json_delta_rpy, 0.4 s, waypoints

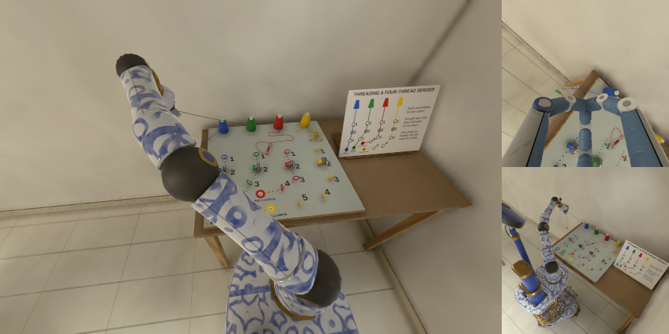R 643 373 1026, 58 1 -82, 22 -96 14, 0, tips 0 -5 135, 6 5 135, -7 4 135. Base. Head -7 51. Camera 15 142 1429, 62 -7 -78, -11 -99 0

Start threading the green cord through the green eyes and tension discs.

{"arm": {"position": {"x": -4.8, "y": 5.2, "z": -21.6}, "rotation": {"roll": -0.1, "pitch": 0.0, "yaw": 0.0}, "thumb": {"thumb_x": 0.0, "thumb_y": 7.4, "thumb_z": -5.2}, "index": {"index_x": -8.4, "index_y": -6.0, "index_z": -6.6}, "middle": {"middle_x": 8.9, "middle_y": -5.1, "middle_z": -6.6}}, "base": {"forward": 0.0, "left": 0.2, "turn_left": 0.0}}
